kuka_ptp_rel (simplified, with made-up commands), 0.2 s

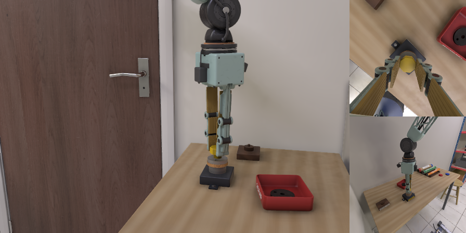R joints -26 50 93 0 37 168, 793 368 102, 0 0 -100, 61 -80 0, 39. Torso joints 153. Camera 938 -532 391, -27 93 -23, 96 28 -1

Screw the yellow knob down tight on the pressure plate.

PTP_REL {A1 -0.02, A2 -0.01, A3 0.04, A4 -0.03, A5 -0.06, A6 0.32}
GRIP(30.7)
